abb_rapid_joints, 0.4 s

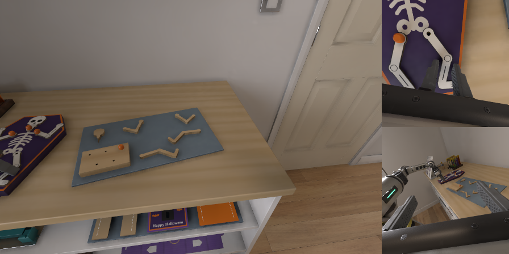R joints 35 49 7 102 -45 87 -35, 384 -233 313, 3 100 -7, 99 -4 -11, 110. L joints 93 111 -99 111 -93 68 -3, 309 525 34, 29 -1 -96, -4 -100 0, 25. Torso joints 376. Camera 124 18 401, 76 17 -63, 21 -98 0
T_ROB_R: MoveAbsJ [34.8,48.6,7.5,102.4,-45.1,87.5,-34.8], vmax, fine, tool0;
T_ROB_R: g_MoveTo 110.0;
T_ROB_L: MoveAbsJ [93.5,111.1,-99.3,110.6,-92.5,67.9,-2.7], vmax, fine, tool0;
T_ROB_L: g_MoveTo 24.8;
Set_torso [376.3];

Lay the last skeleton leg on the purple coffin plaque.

T_ROB_L: MoveAbsJ [93.8,111.3,-95.8,111.6,-91.7,71.6,-1.6], vmax, fine, tool0;
T_ROB_L: g_MoveTo 27.7;
